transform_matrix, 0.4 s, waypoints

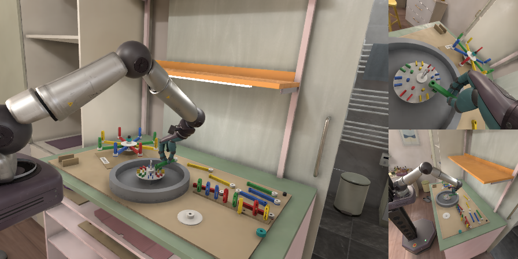R 610 -86 77, 0 1 -100, 11 99 1, 6, tips 15 35 124, 23 57 125, 6 56 126, -10 43 56, -22 42 51. Base. Camera -212 -633 483, 86 45 -26, 48 -87 8
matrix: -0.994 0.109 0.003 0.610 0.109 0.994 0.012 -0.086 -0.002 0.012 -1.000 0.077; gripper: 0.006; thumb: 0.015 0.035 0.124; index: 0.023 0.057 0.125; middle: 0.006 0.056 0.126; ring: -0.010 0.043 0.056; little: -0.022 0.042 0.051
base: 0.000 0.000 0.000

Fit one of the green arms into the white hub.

matrix: -0.994 0.110 0.004 0.610 0.110 0.994 0.011 -0.086 -0.003 0.011 -1.000 0.066; gripper: 0.000; thumb: 0.016 0.051 0.118; index: 0.022 0.049 0.123; middle: 0.006 0.048 0.122; little: -0.021 0.041 0.052
